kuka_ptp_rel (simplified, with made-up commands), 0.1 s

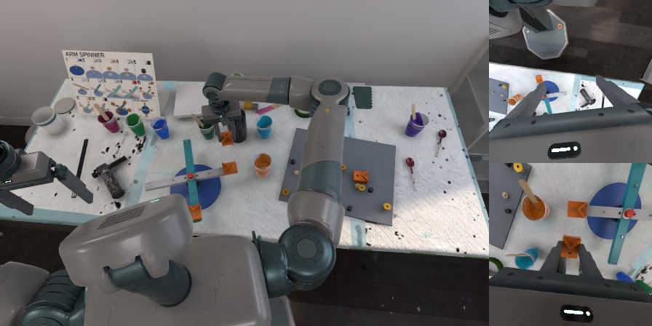R joints 88 29 -95 95 88 -84 70, 627 -130 171, -1 0 -100, 7 100 -1, 41. L joints 140 60 -92 138 -42 99 -99, 303 276 485, 0 0 -100, 0 100 0, 128. Torso joints 729. Base. Camera -55 -139 1098, 51 -3 -86, -18 -98 -7

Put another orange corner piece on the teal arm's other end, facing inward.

R: PTP_REL {A1 -0.57, A2 -3.55, A3 0.22, A4 -4.09, A5 -0.10, A6 -0.03, A7 -1.31}
R: GRIP(1.4)
L: PTP_REL {A1 -0.24, A2 0.10, A3 -0.01, A4 0.38, A5 -0.23, A6 -0.25, A7 0.14}
SET_torso({t1 2.7})
